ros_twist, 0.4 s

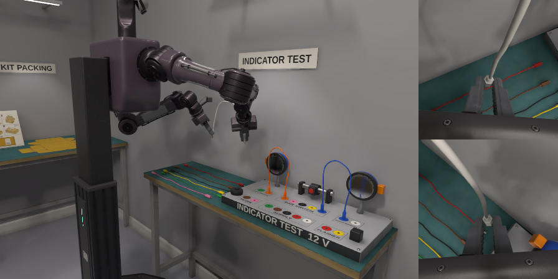R 505 -242 1043, 48 34 -81, 70 -70 12, 12. L 482 -39 1046, 55 -20 -81, -45 -89 -9, 12. Base. Camera -528 -1109 1316, 67 72 -21, 73 -68 1

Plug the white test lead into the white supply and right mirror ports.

right_twist: {linear: {x: 0.003, y: 0.005, z: 0.055}, angular: {x: 0.26, y: 0.10, z: -0.14}}
right_gripper: {position: 0.000}
left_twist: {linear: {x: -0.015, y: -0.045, z: 0.049}, angular: {x: -0.20, y: 0.01, z: 0.19}}
left_gripper: {position: 0.000}
cmd_vel: {linear: {x: 0.000, y: 0.000}, angular: {z: 0.000}}
